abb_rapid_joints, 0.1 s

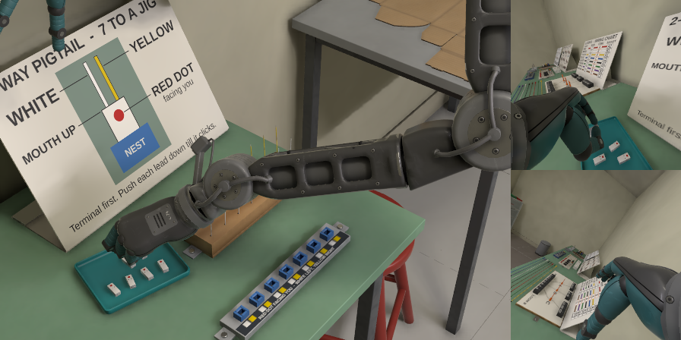R joints 9 7 -26 130 -8 -75 19, 517 -79 405, 40 8 -91, 90 16 41, 96, tips 15 -12 123, 21 106 124, 4 106 125, -13 107 122. L joints 11 28 -55 89 -6 -25 74, 462 25 73, 10 -48 -87, -98 8 -16, 0, tips 17 -34 107, 19 -54 109, 6 -45 63, -11 -43 56. Torso joints 542. Base. Camera 830 818 941, -47 -61 -64, -79 62 -1
T_ROB_R: MoveAbsJ [8.6,7.4,-25.9,129.5,-8.0,-75.5,18.7], vmax, fine, tool0;
T_ROB_R: g_MoveTo 96.0;
T_ROB_R: Set_thumb [14.9,-12.1,123.1];
T_ROB_R: Set_index [21.1,105.7,124.2];
T_ROB_R: Set_middle [3.9,106.3,125.3];
T_ROB_R: Set_ring [-12.5,106.7,121.6];
T_ROB_L: MoveAbsJ [10.6,27.6,-54.8,88.9,-5.6,-24.6,73.6], vmax, fine, tool0;
T_ROB_L: g_MoveTo 0.5;
T_ROB_L: Set_thumb [17.3,-34.4,106.6];
T_ROB_L: Set_index [18.6,-54.5,108.5];
T_ROB_L: Set_middle [6.5,-45.3,63.0];
T_ROB_L: Set_ring [-10.7,-42.9,55.7];
Set_torso [542.4];
Set_base [0.0,0.0,0.0];

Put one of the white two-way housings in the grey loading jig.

T_ROB_R: MoveAbsJ [8.7,7.4,-25.9,129.5,-8.1,-75.4,18.7], vmax, fine, tool0;
T_ROB_R: Set_thumb [14.9,-12.0,123.1];
T_ROB_L: MoveAbsJ [0.1,32.5,-45.2,89.3,-5.0,-5.8,80.3], vmax, fine, tool0;
T_ROB_L: g_MoveTo 0.0;
T_ROB_L: Set_thumb [18.1,-41.4,103.2];
T_ROB_L: Set_index [19.7,-47.8,104.8];
T_ROB_L: Set_middle [6.5,-44.5,63.6];
T_ROB_L: Set_ring [-10.7,-42.9,55.6];
